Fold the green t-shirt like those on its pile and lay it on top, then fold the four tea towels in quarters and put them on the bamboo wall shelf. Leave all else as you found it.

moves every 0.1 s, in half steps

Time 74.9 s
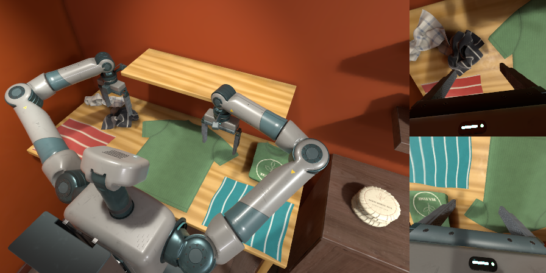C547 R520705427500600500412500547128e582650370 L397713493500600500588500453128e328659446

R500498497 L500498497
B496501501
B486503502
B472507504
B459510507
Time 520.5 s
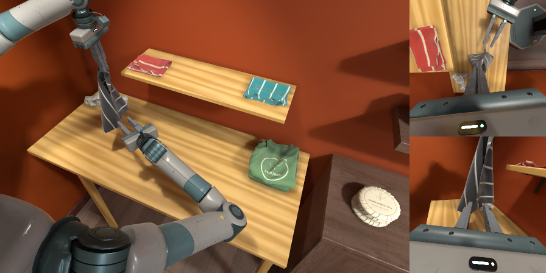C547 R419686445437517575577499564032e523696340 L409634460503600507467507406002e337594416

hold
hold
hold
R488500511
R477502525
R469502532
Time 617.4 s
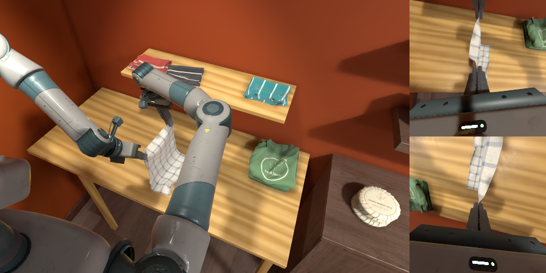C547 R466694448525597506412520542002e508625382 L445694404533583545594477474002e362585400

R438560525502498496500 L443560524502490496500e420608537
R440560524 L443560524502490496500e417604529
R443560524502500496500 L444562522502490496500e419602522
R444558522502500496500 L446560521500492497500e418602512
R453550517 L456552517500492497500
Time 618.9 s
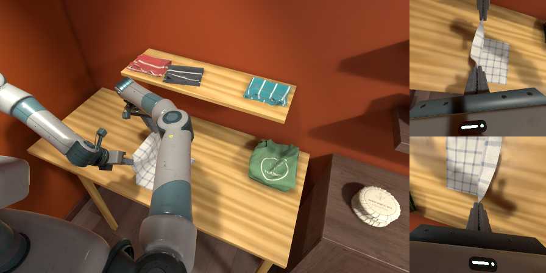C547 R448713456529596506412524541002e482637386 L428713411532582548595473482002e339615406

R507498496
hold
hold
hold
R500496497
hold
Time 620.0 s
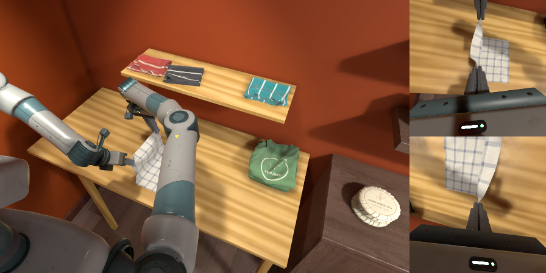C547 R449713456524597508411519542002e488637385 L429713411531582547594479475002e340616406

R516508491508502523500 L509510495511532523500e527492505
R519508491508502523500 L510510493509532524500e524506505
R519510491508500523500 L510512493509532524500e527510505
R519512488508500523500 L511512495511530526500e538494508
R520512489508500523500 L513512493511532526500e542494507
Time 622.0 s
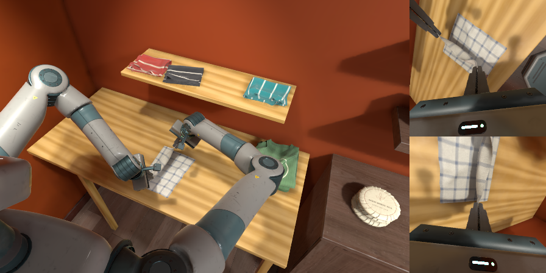C547 R472727446463587533422452539002e549659358 L448728403508589545523543412002e387615407

R537526481509498521500 L534524481499530525500
R539528480509498521500 L537526478499530525500
R543530479509500521500 L542530477498532527500
R545530477509500521500 L545532477498532527500e566538482
R549532476509500521500 L547534477496532525500e553552486
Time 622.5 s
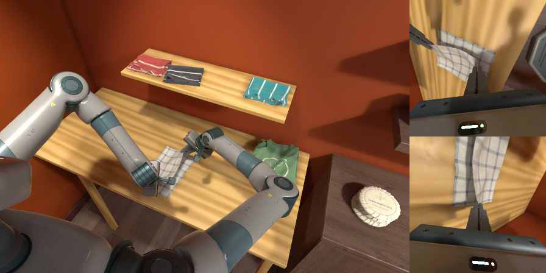C547 R480733443451578537429439535002e559667345 L456734400501590543496544410002e402618403

R546530479509500519500 L543532479497528523500e540562490
R537526481507500516500 L536526480495524518500e534550490
R526516487 L522516485498516513500e523540492
R512506492503502506500 L512506492
hold
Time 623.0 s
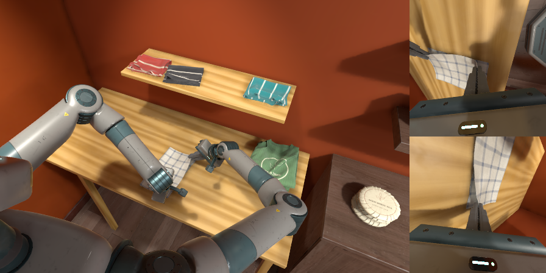C547 R489739439442570541437429532002e563673336 L464740396495591541474539412002e409627401

hold
hold
hold
L499498499499500501500
R496498498
R494498500
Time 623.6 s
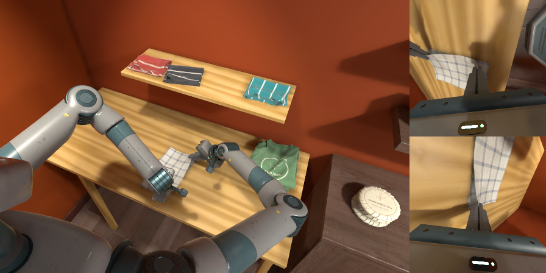C547 R489739439442570542438429532002e564673335 L464740396495591541473538412002e409627401

hold
R494498500
hold
hold
hold
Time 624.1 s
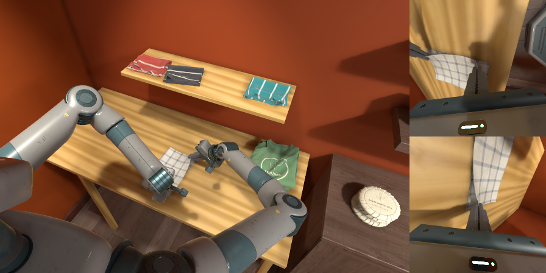C547 R488739439442570542438429532002e563674336 L464740396495591541473538412002e409627401

R497496497500500500512 L494498500500500500514
L493496501
R499494499 L489496503
R499494499 L490496501
L493496501
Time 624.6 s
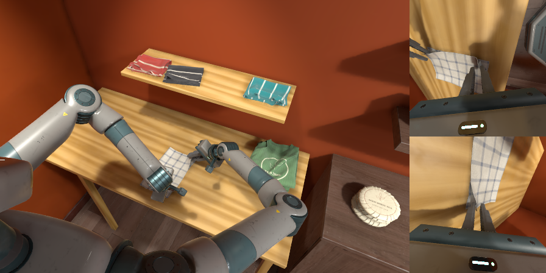C547 R488739439441570542438429532014e563673336 L463740396495591541473538411016e408627402

hold
L497498500
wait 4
L496498498
L494498497
hold
L496498498
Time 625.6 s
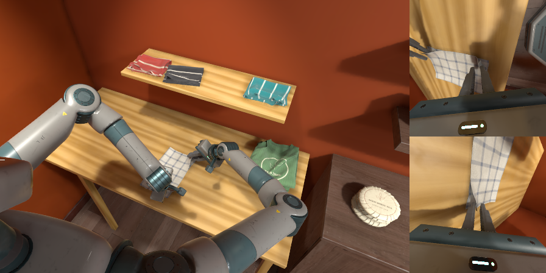C547 R488739439441570542438429532014e563673336 L462740396495591541473538411016e407627402

hold
hold
R507486490503498500500 L500484489
R519472482 L502466479
R533456474497504497500 L501444477
R536448471487512495500e529450489 L498432486499500499500
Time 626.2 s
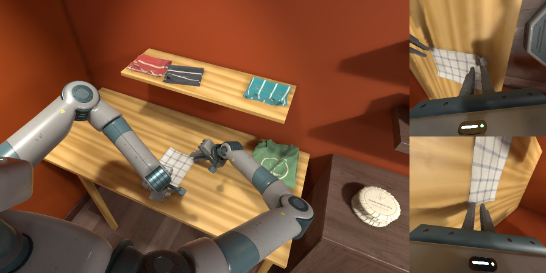C547 R491736437442569542438429532014e566671333 L463735394495591541473538412016e408624402

R529452475479518492500 L492436500497498497500
R520462481473524489500 L488448511495498494500
R513474488473528489500 L485462517493496496500
R512478492473530489500 L488470519492496494500
R507482493475532494500 L488478519492496494500
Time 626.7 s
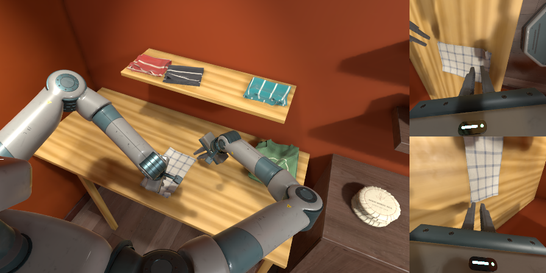C547 R496728433454580538441440554014e570660334 L461724396497593537476535410016e400616404

R503484494475532494500 L490484518493496493500
R497488494476534495500 L490488521493496493500
R494490497479534495500 L489492524493496493500
R494492497480536497500 L489494529492496494500e459500512
R493490498480536497500 L491496534490496493500e456502511
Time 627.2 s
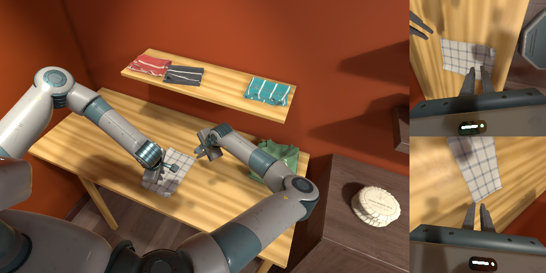C547 R497726432467588534458454578014e567656340 L459722402501595531481531407016e391615406

R492490500480536499500 L492496541490496493500e457502510
R490492498480536499500 L492496546490496493500
R490492498482538498500 L492496546490496493500
R489492500483538500500 L492494549490496493500
R490492501483538500500 L494496549492496491500
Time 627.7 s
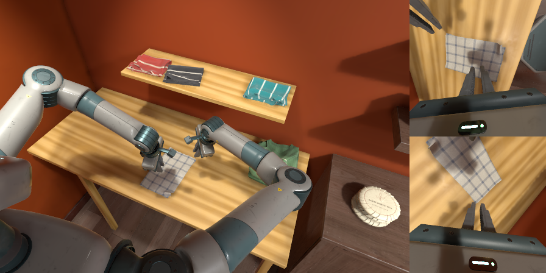C547 R495724433475592529479465591014e563654346 L458722411504597524485525404016e381616408

R490494498483536500500 L496496551492496491500
R489494500483536500500 L497496549489496491500
R490496498484538501500 L499496548489494491500
R489496500484538501500 L499498545489494491500
R492498500486538502500 L502498542490494490500
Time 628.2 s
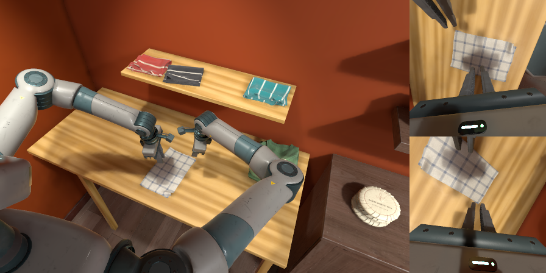C547 R493724433483596523509478597014e559653351 L457721423510598516490517402016e374619410

R490498498486538502500 L503498541490496490500
R490498498486538502500 L503500541488496490500e484526504
R489498500486538502500 L503504541488494490500e486524502
R489500500486538502500 L504504543488494490500e491528503
R490502501486538502500 L503506541488494490500
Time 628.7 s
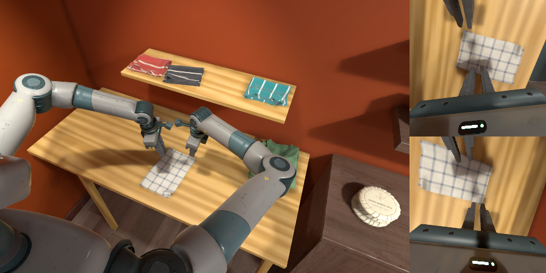C547 R491724433486598517537489592014e554653355 L459722432517598508495509400016e370624410

R492502500486538502500 L506506541488494490500
R489504500487538504500 L507508540489494488500
R490504498487540504500 L510510540489494488500
R490504498487540504500 L510512540488494490500
R489504500487538504500 L510512537488494490500
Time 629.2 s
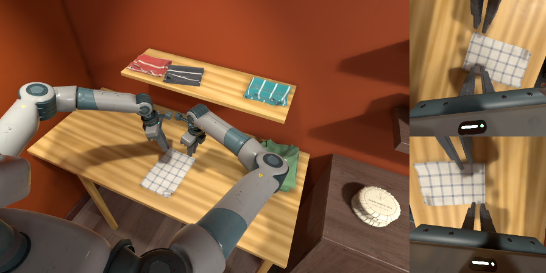C547 R489725433487599510562500578014e550654359 L461725441524597499500499400016e369632411

R490506498489532503500 L510510531489494491500
R493504498491524503500 L508508523493496493500
R493500498494514503500 L504504513
hold
R499498499
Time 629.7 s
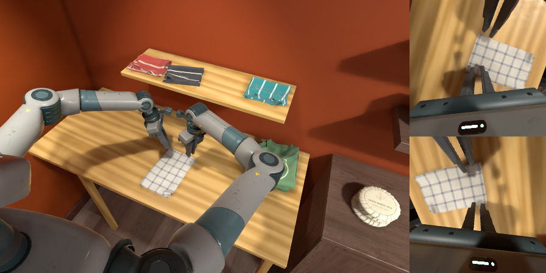C547 R488726434487599507573505569014e548655360 L462726446528596495502494400016e371637410

hold
L499498499
hold
hold
hold
L500496497
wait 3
R499508499500500497526 L499508501500500500519
R497520500499500496500 L498520504499500499500
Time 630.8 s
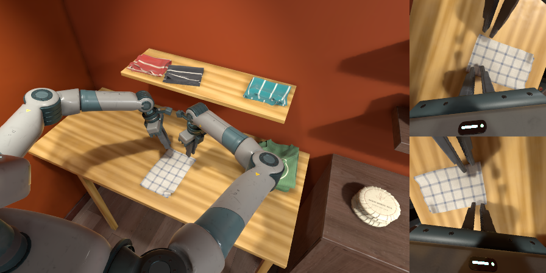C547 R488726434487599507573505569014e548655360 L462726446528596495502495400016e371637410

R496540501495502494500 L498536510
R497552506495502494500 L498546518499500496500
R500558514495502494500 L503552527
R502554520 L506548533e541544491
R505540523 L510536531
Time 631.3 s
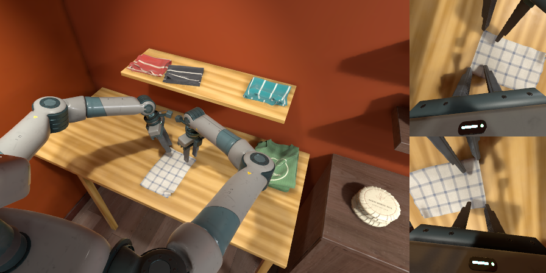C547 R488737436491600503573505568040e542659363 L463736450530595494501493400035e375646409

R506526521 L509524527
R505512514 L507510516
hold
hold
L499498499
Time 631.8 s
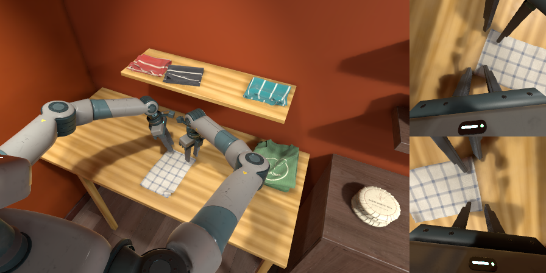C547 R489741439491600503573504568040e539661365 L464739454530595494501494400035e379649408

R499498499
hold
R499502499 L499504499
R497510500 L497514500
R497514500 L497520500
R497514500 L499518499
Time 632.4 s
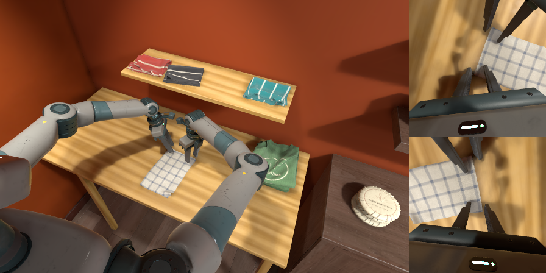C547 R489743439491600503573504568040e539662365 L464742455529595494501494400035e380650408

R499508499 L499510499
hold
hold
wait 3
R499500499 L497502497
R499504499
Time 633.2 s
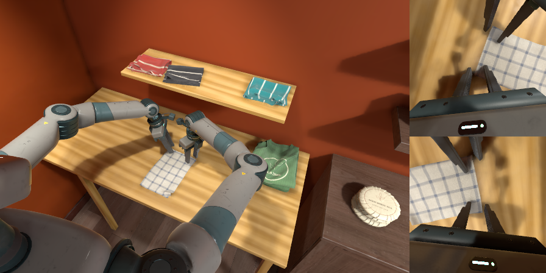C547 R489744440491600503573504568040e538662365 L464743455529595495501494400035e381651408

R499506499 L497504497
R500506497 L499504499
L499506499
R499506499
hold
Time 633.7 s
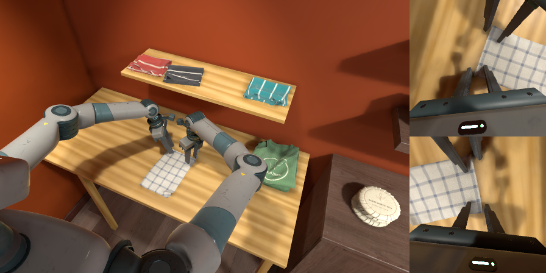C547 R489744440491600504574504568040e538663365 L464744455530595495502494400035e381652407

hold
hold
hold
L500506497500500500500
R499504499
hold
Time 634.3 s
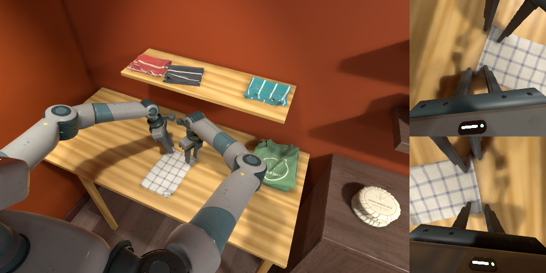C547 R489744440491600503574504567040e538663365 L464744455530595495502495400035e381652407

L497506497500500500500
R499506499
hold
hold
R499506499499498501500
hold
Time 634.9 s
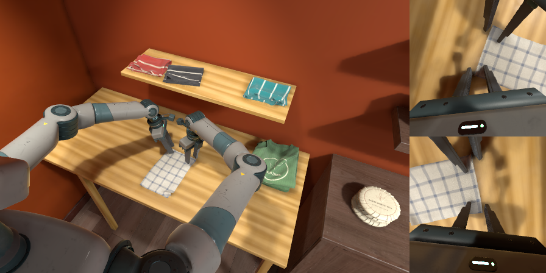C547 R489744440491600503574505568040e538663365 L464744455530595496502495400035e381652408

R499504499497500503500
R499504499499500501500
R499506499
hold
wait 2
R496506496500500503460 L499504496500500500465
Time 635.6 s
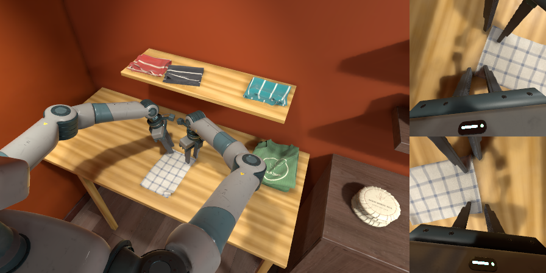C547 R489744440490600502574505568039e537663365 L464744455530595496502495400035e381652408

R492506491 L499504490499500501500
R488506487 L499504484497500500500
R491508484 L495506483
R488508484497498500500 L495508483
R489508486 L496506484499500501500
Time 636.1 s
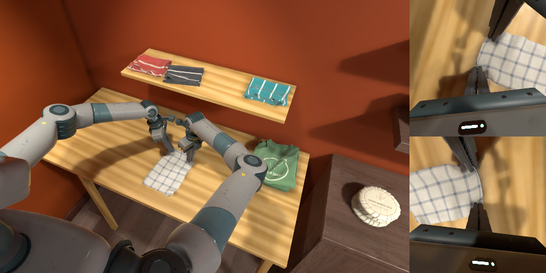C547 R487744438489599502573507568003e538663364 L464743452530595495502494400004e379651408

R492506488 L497506489
R495508491499500501500
L499508493
hold
L499506493
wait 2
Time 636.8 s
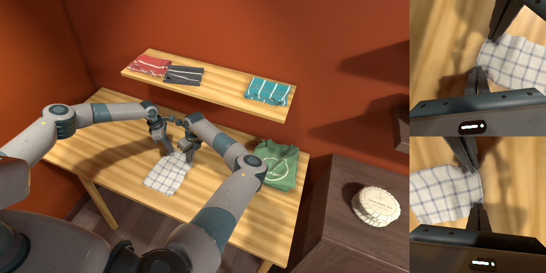C547 R486744437489599502573507568003e538663364 L464743452530595494502494400004e379651408

hold
R496498493 L496498493
R496488490 L496488490
R493474487 L495474486
R492460486 L493460484
R490456487 L492456483
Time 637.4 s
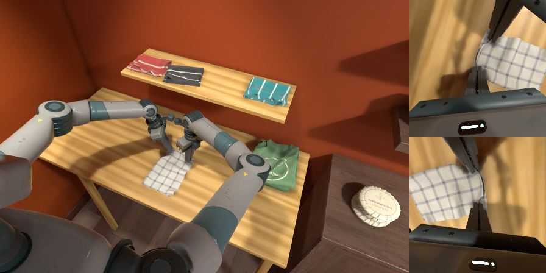C547 R486741436489599502573507568003e540662364 L464740450529595494502494400003e376649409

R490464487 L492464486
R495478491 L496478490
hold
R499496499
L499498499
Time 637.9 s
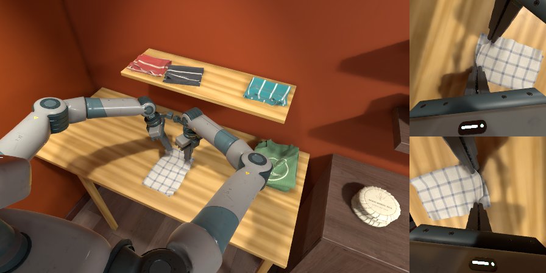C547 R485737434488599501573508568003e541660364 L463736449529595494502493400003e374646409

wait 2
R500502500 L500494497
R503508503 L501492499
R504518507503500500500 L504486502
R504522510 L507484502
R504520510 L506484500
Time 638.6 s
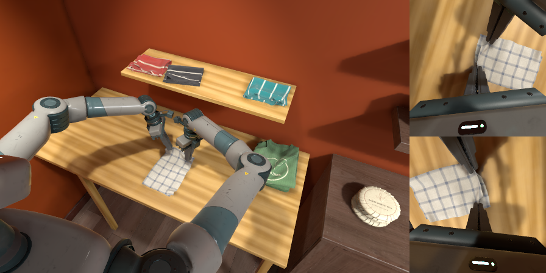C547 R485739436488599502573507568003e540661364 L463735449529595494502493400003e374645409

R504516507503500500500 L504488499
L501492499
R500504500
hold
hold
